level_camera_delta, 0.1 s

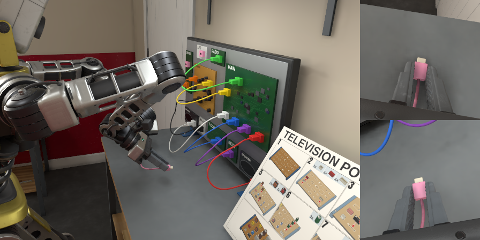R -44 461 832, 77 64 1, 1 0 -100, 17. L -153 500 1137, -16 71 69, 97 0 24, 17. Base. Camera 524, 1 35 94, 100 -1 0

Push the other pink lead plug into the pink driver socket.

R496463528500496500483 L498475506500508500483 B500500500
